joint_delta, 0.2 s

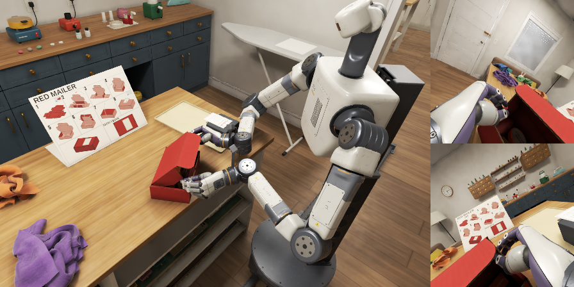R joints 38 22 -75 108 -39 -98 155, 572 -64 936, 90 27 -34, 35 -92 17, 2, tips 18 39 123, 23 56 125, 6 55 123, -10 43 56, -22 42 51. L joints 19 30 -55 114 -45 -78 151, 568 137 917, 89 -33 -33, -39 -91 -14, 0, tips 15 -42 125, 23 -60 125, 6 -53 126, -10 -40 66, -21 -39 59. Torso joints 703. Base. Camera 512 856 1683, -4 -77 -63, -100 1 5

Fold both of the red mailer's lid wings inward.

R499502499499501504501498t497508497i501500500m500501500r500500500l501499501 L501500500499500500500500t502481491i499510497m499507495r500500497l500500498 B500500500
